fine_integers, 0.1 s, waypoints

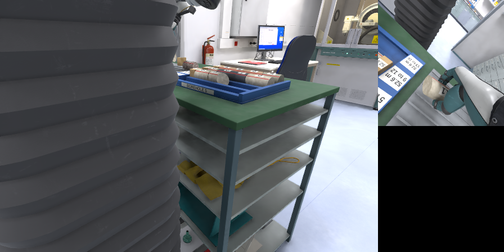R 343 -512 980, 0 -9 -100, -5 99 -9, 42, tips 15 19 124, 23 76 125, 7 76 125, -10 41 57, -21 41 52. Base. Camera -441 78 1060, 67 -62 -41, -68 -74 1
34298,-51152,98005,-794,31355,-1379,4221,1507,1853,12434,2341,7564,12518,675,7583,12514,-959,4122,5735,-2141,4053,5211,0,0,0

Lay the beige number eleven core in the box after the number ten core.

31867,-50544,98805,-3976,31019,-1349,2723,1810,5260,11330,2154,5594,12036,601,5717,11917,-965,4139,5690,-2125,4102,5163,-44,9,0
